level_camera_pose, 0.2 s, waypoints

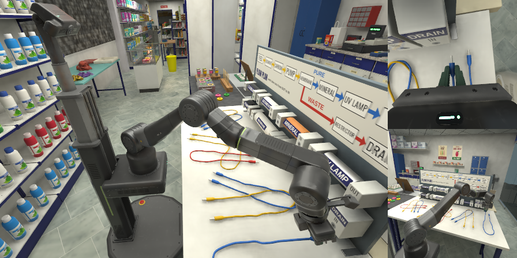R 333 568 314, 34 94 0, 0 0 -100, 12. Base. Camera 635, -2 51 86, 100 5 0
R583642328534594500500500400012 B500500500

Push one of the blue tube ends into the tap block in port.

R557630332508600500502500400000
